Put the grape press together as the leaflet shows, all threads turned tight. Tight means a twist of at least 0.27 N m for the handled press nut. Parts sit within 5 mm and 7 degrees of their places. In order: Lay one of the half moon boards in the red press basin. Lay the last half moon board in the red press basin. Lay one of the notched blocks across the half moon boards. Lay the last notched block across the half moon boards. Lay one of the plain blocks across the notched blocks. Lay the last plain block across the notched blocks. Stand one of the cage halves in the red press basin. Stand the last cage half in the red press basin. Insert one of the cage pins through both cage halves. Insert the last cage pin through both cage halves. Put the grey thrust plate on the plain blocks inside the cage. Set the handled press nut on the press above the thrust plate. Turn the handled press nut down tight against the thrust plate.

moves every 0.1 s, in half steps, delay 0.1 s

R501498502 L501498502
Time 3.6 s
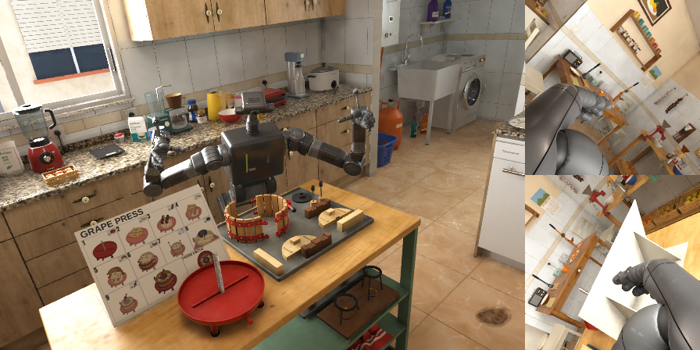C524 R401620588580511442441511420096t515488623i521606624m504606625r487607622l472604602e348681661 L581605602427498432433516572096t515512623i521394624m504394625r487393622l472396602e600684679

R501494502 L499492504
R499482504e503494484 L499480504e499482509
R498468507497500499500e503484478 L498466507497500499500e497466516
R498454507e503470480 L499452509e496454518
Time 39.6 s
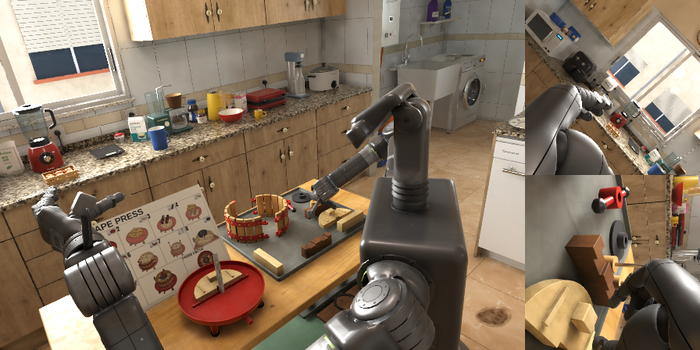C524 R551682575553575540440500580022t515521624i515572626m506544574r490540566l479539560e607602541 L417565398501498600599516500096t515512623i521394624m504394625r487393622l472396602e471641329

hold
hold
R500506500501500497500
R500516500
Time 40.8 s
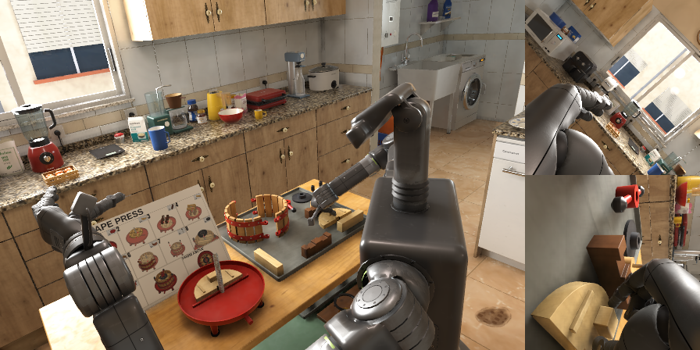C524 R551689575554574540440500580022t515521624i515572626m506544574r490540566l479539560e607611541 L417565398501498600599516500096t515512623i521394624m504394625r487393622l472396602e471641329

Rt500503500i500497500
Rt500505500i500494500
hold
Rt500504500i500494500
Rt500504500i500494500
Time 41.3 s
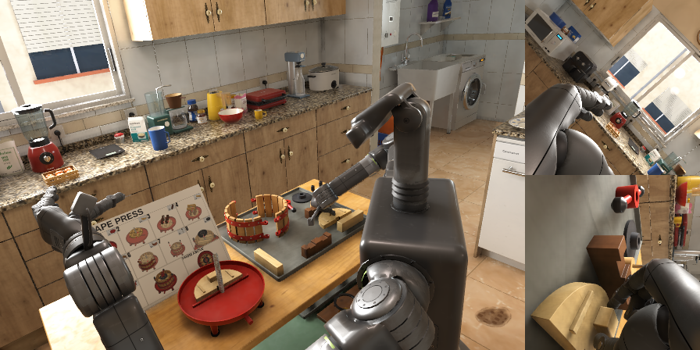C524 R551689575554574540440500580015t515525624i515568626m506544574r490540566l479539560e607612541 L417565398501498600599516500096t515512623i521394624m504394625r487393622l472396602e471641329

Rt500504500i500494500
Rt500502500i500498500
Rt500505499i501494498l500500499
Rt501510497i502489496m500500497r500500497l500500497
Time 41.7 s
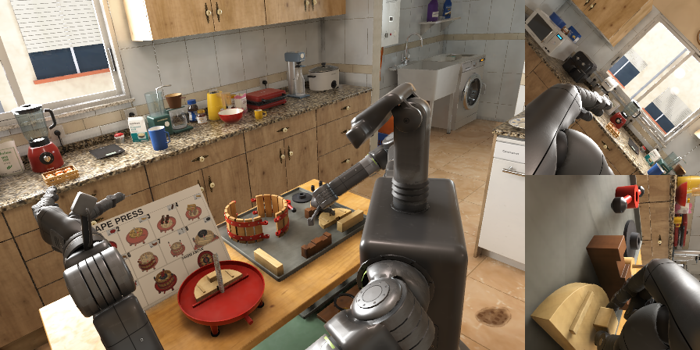C524 R551689575554574540440500580011t515527625i515564626m506544574r490540566l479539560e607612541 L417565398501498600599516500096t515512623i521394624m504394625r487393622l472396602e471641329

Rt501515496i502485495l501500497
R501496497m500500497r500500497
R501486497t501515496i502486496m500500497r500500497l501501497
R499472498m500500497
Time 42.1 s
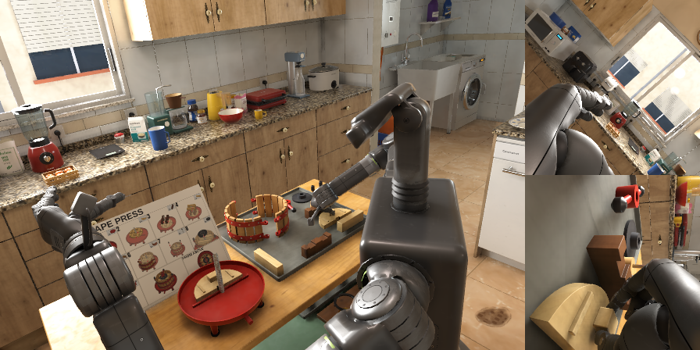C524 R551689575554574540440500580010t515528624i515562625m507544571r490540563l479539557e607611541 L417565398501498600599516500096t515512623i521394624m504394625r487393622l472396602e471641329

R489454500500496500500m500500497r500500497
R478440497500490500500m500500497r500500497l500500498
R457428494500478500500
R436424489500468500500m500500497r500501497l500500498
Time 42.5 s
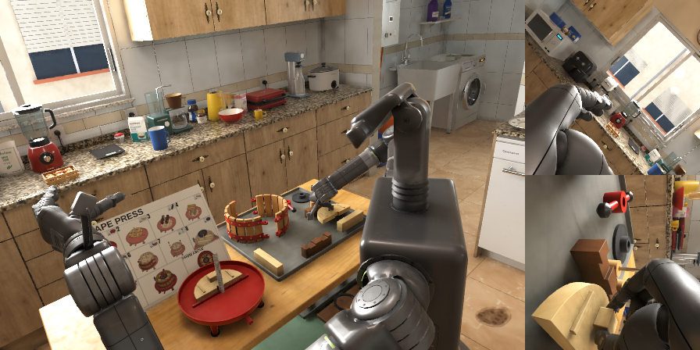C524 R550683575553574541439501579010t515528624i515562625m507544568r490540560l479540555e607604541 L417565398501498600599516500096t515512623i521394624m504394625r487393622l472396602e471641329

R422422484500460500500
R415426477500456500500m500500497l500501498
R413428472500454500500
R416434467500454500500m500501498r499501499
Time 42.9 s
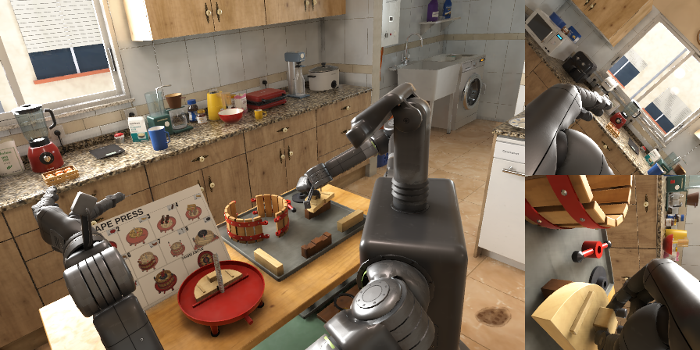C524 R536668573543574552422501563010t515528624i515562625m507544565r490541557l479540552e607600541 L417565398501498600599516500096t515512623i521394624m504394625r487393622l472396602e471641329

R416448460501452502500
R415462454501452502500e491636503
R419474446500452500500r500502499l500501500
R417476441500450500500
